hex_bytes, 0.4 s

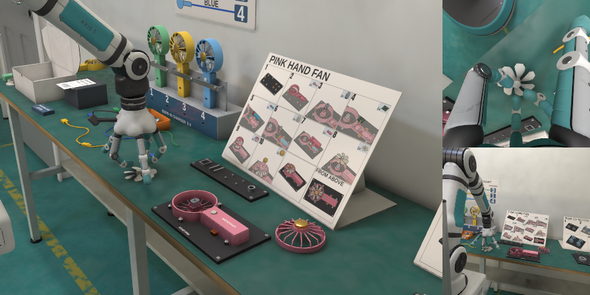R -204 516 1077, 0 100 -1, 80 0 61, 25, tips 0 -21 132, 110 -36 132, 12 17 133, -12 17 132, -109 -35 133. Base. Camera 545, 0 40 92, 100 0 0

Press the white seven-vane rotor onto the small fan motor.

7F180F8E67F6812800D63800800800800800800800800800800800800800800800800800800
